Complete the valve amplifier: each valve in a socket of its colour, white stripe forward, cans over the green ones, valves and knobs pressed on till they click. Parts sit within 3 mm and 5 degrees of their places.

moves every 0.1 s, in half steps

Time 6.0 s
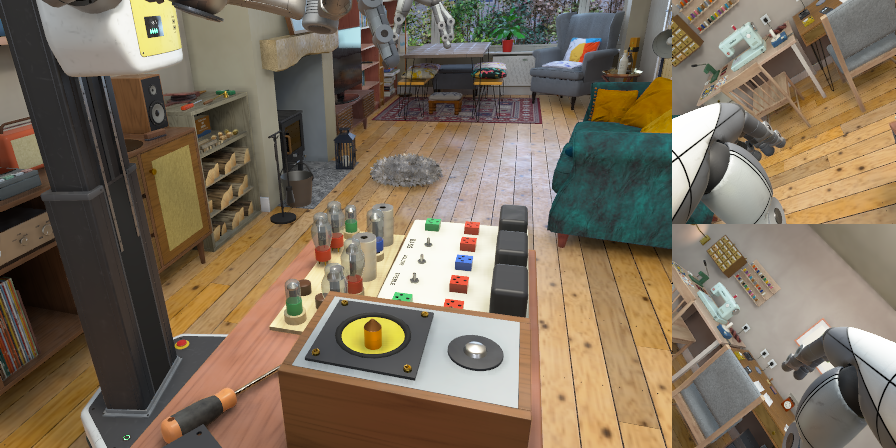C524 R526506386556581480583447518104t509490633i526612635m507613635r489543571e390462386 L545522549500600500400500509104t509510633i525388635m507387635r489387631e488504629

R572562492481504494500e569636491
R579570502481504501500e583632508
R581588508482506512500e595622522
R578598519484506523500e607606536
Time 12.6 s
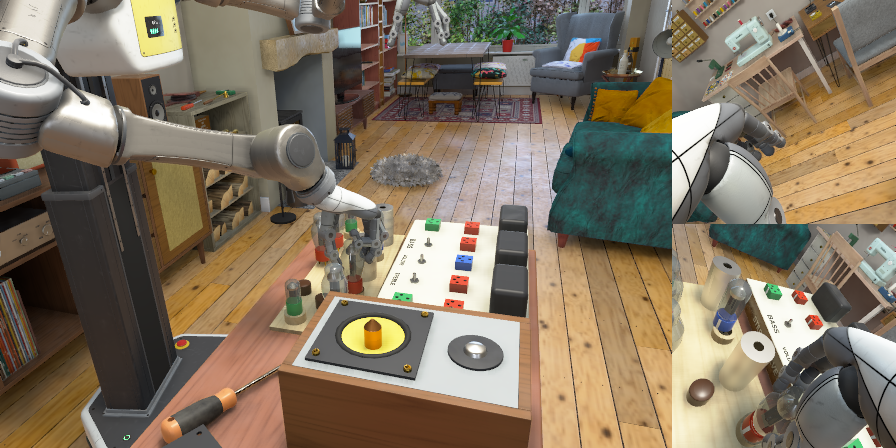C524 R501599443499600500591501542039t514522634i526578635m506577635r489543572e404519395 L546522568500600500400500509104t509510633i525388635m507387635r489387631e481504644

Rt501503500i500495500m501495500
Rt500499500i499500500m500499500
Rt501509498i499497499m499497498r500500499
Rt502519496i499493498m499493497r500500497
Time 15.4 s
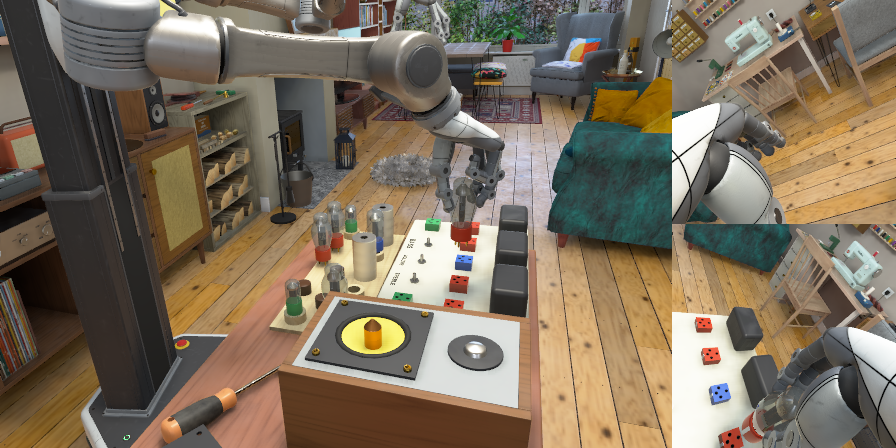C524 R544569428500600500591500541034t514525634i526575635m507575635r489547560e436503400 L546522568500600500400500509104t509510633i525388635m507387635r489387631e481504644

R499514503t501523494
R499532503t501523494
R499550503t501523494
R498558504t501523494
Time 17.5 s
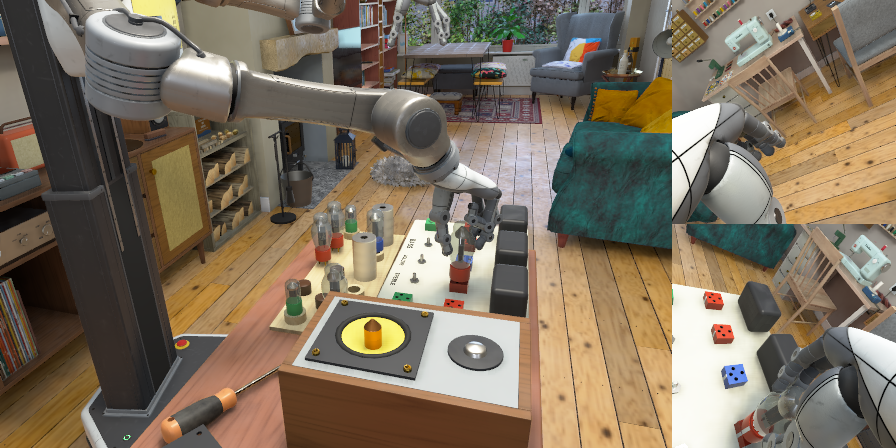C524 R544587428500600500591500542039t514522634i526577635m507577635r489547560e438512405 L546522568500600500400500509104t509510633i525388635m507387635r489387631e481504644

R498470501t499494500i500506500m500508500r500498503
R498448501t500502500i499499500m500498500r500496511
R498436501t501507500i499493500m500492500
R498440501t502511500i500489500m500488500r500499507
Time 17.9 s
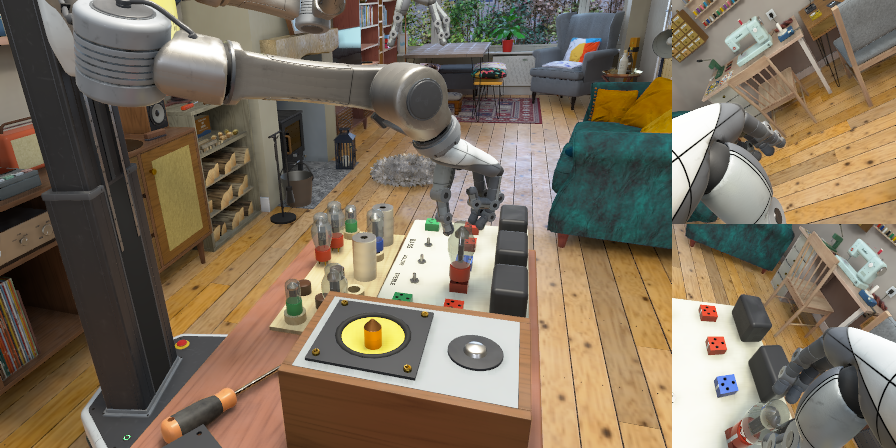C524 R544576428500600499591500542034t514524634i525575635m507575635r489543570e437508403 L546522568500600500400500509104t509510633i525388635m507387635r489387631e481504644

R498462501t502511500i500489500m500489500
Rt502510500i500490500m500490500
Rt501509500m500495500
Rt501507500i500496500m500495500
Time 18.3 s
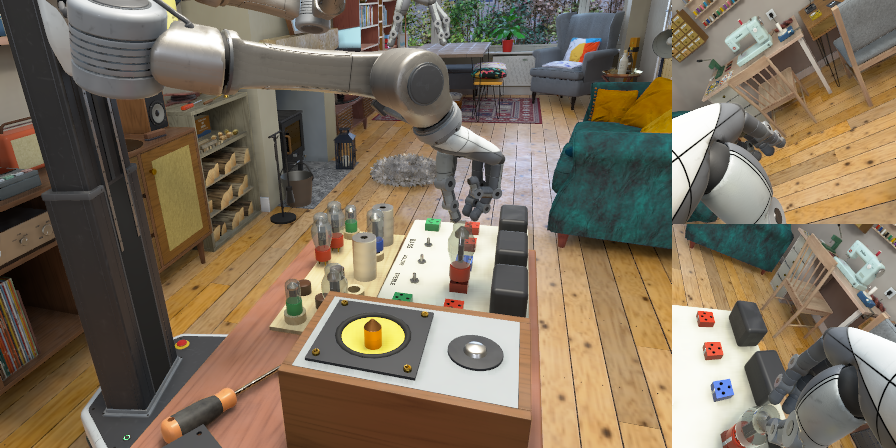C524 R544574428500600499591500542011t516537634i526564635m507564635r489543571e436506402 L546522568500600500400500509104t509510633i525388635m507387635r489387631e481504644

Rt500503500i500497500
Rt500499500i500500501m500499500
Rt500505498i499497499m500497498r500500499
Rt500500501i500498500m500499500r499500500
R498498501t499500500m500499500r499500500
Rt500506498i500496499m499497499r500500498
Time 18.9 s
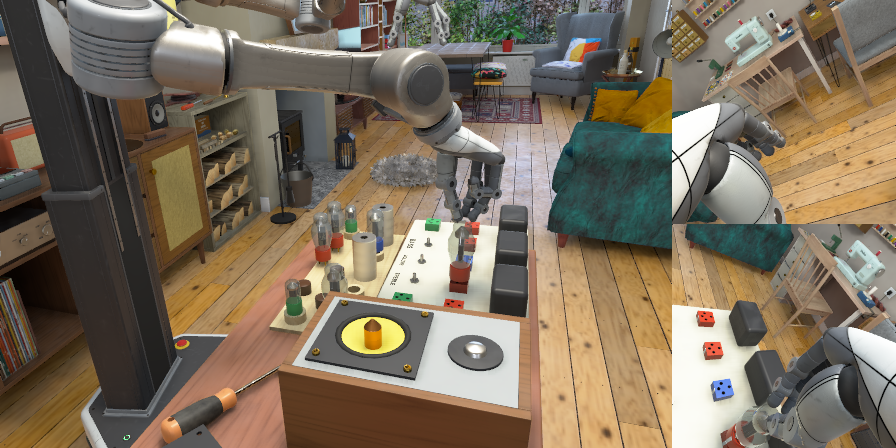C524 R544574428500600500591500542004t517540634i526560635m507560635r489543571e437506402 L546522568500600500400500509104t509510633i525388635m507387635r489387631e481504644

Rt500501500i500499500m499500500r501500500
Ri500501500m500501501
hold
R497498502
R497504502
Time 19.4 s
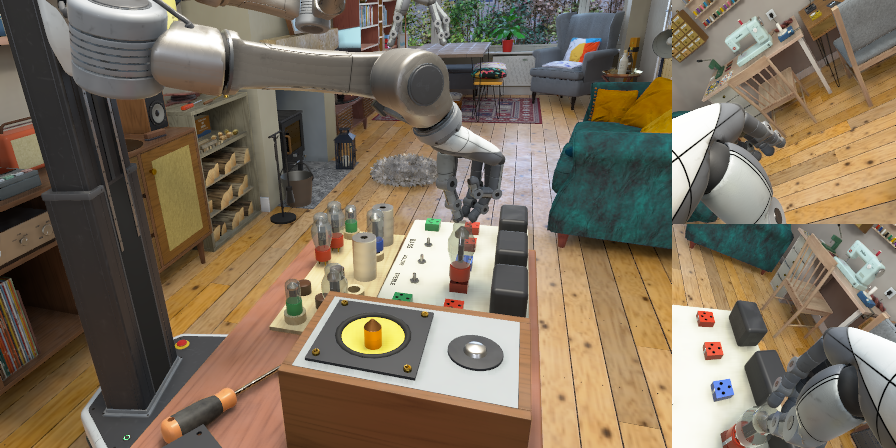C524 R544574428500600500591500542004t517540634i525560635m507560635r490543571e437506402 L546522568500600500400500509104t509510633i525388635m507387635r489387631e481504644

R497508502
R497512502
R497516502
R494520502m500501500
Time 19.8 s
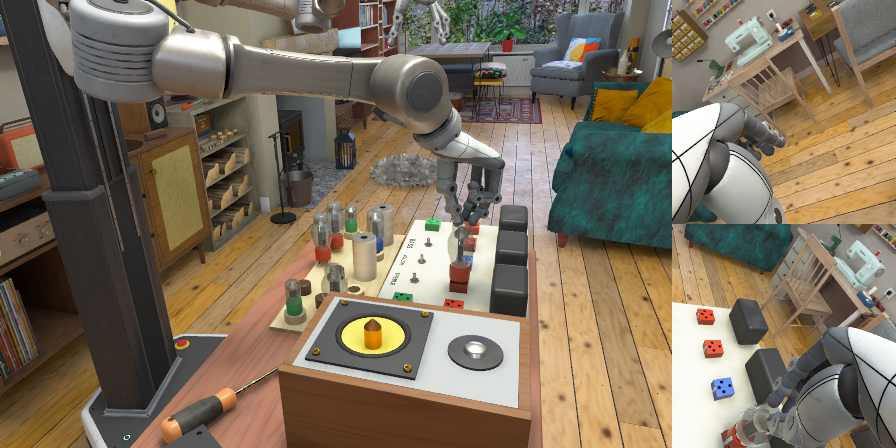C524 R545576428501600500591500542004t517540634i525560635m507560635r490543571e437507402 L546522568500600500400500509104t509510633i525388635m507387635r489387631e481504644

R492526503
R494532502
R493532500
Rm501501501
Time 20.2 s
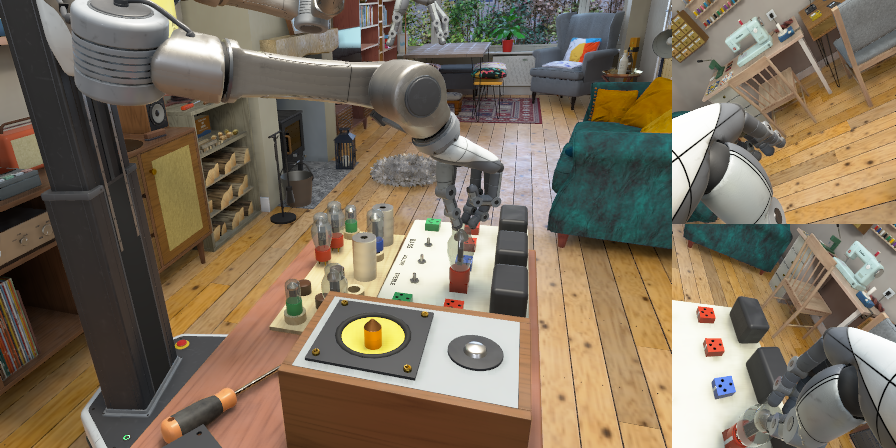C524 R544577428501600499591499541006t517539634i526561635m506560634r490543571e437508403 L545522568500600500400500509104t509510633i525388635m507387635r489387631e481504644

Rt500502500m501502501 L502500499
Rt501506498i499497499m500500501r500500499
Rt501508498i499496499m500499501r500500497
R492526503t501508498
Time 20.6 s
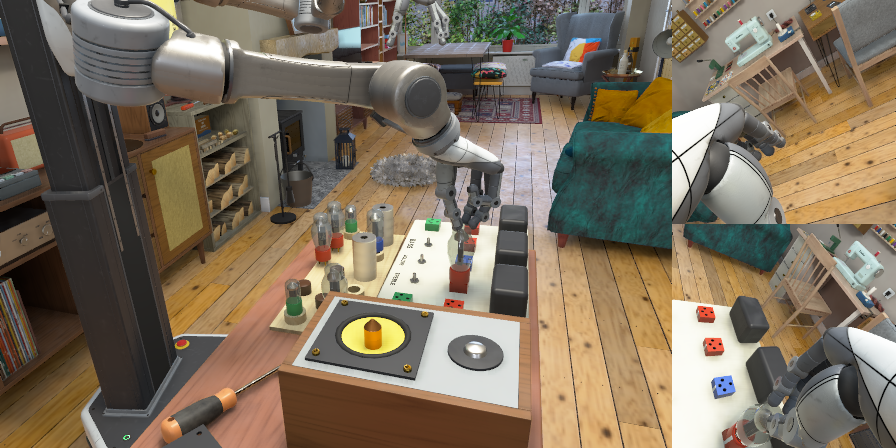C524 R545577427501600499591499541006t517539634i526561636m507561633r490543569e437508403 L546522568500600500400500509104t509510633i525388635m507387635r489387631e481504644

R494508502t500506499i500498499m500500501r500500499
R493490505t500502499i500501499m500502501r500500502
R480480516501506502500t499495500i500506500m500507501r500500503
R461476532500514500500t498489500i500510500m500510501
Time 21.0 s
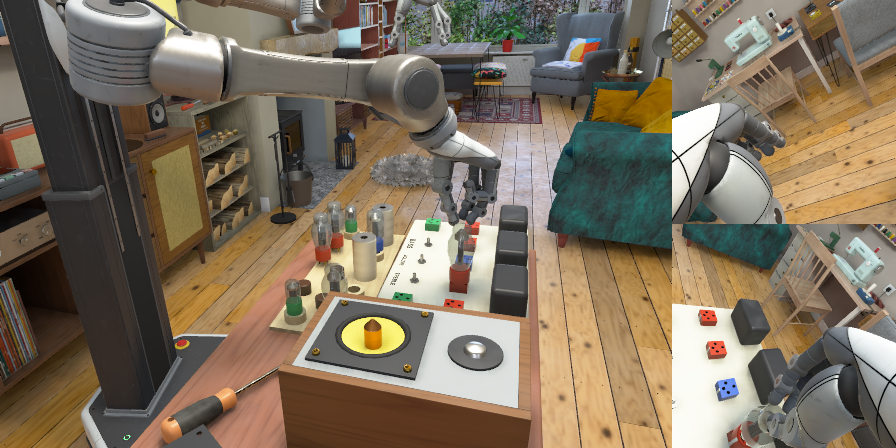C524 R542575430500600500592501539012t516537634i526565635m507565635r490543571e435507402 L547522567499600500400499509104t509510633i525388635m507387635r489387631e481504644

R436482549500522500500t498487501i500512501m500511501
R421490562500528500500t498488500i500511500m500511500
R416498568500530500500t498489500i500511500m500511500
R417502569500530500500t498489500i500510500m500511500
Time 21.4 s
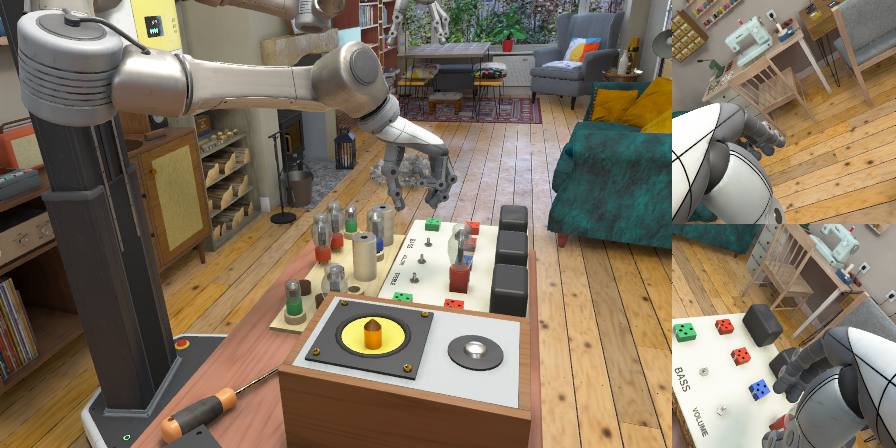C524 R526573443500600499598500519042t514522634i526580635m507580635r490543571e424512397 L546522568500600500400500509104t509510633i525388635m507387635r489387631e481504644

R418504568501530502500t499491500i500509500m500509500
R417504569501530502500i500505500e471546510
R415504571500532500500e478550518
R413508572500532500500
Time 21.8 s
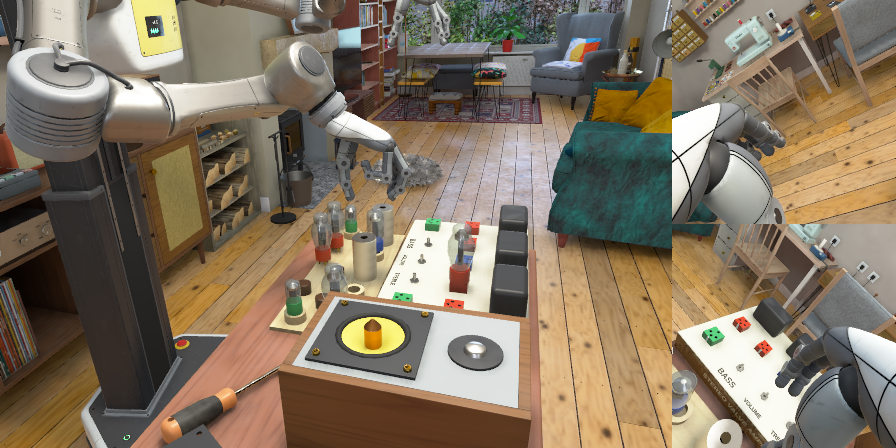C524 R508574458501600500600499495055t513515634i526586635m507587635r490543571e416522399 L546522568500600500400500509104t509510633i525388635m507387635r489387631e481504644

R415512571498530501500
R417518567499530503500
R424528562499528503500
R434534555499526503500
